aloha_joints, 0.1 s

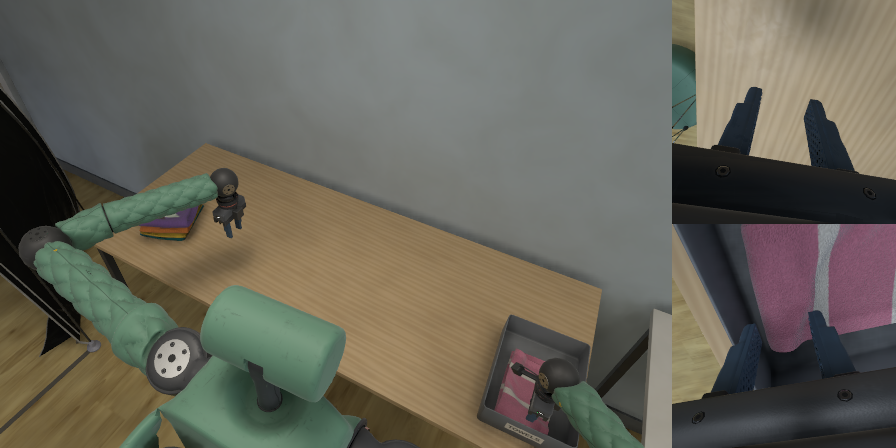R joints 81 85 -98 127 -103 74 -48, 549 -478 104, 6 0 -100, 100 1 6, 42. L joints 112 87 -113 117 91 -89 -60, 590 568 241, 0 0 -100, 100 1 0, 38. Torso joints 700. Base. Camera -189 -260 1332, 63 35 -70, 49 -87 1
[1.960, 1.524, -1.965, 2.043, 1.580, -1.551, -1.045, 0.35, 1.422, 1.491, -1.713, 2.209, -1.800, 1.299, -0.834, 0.38, 0.700, 0.000, 0.000, 0.000]

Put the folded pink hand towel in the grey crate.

[1.960, 1.524, -1.965, 2.043, 1.580, -1.551, -1.045, 0.35, 1.449, 1.478, -1.673, 2.193, -1.740, 1.363, -0.851, 0.38, 0.700, 0.000, 0.000, 0.000]
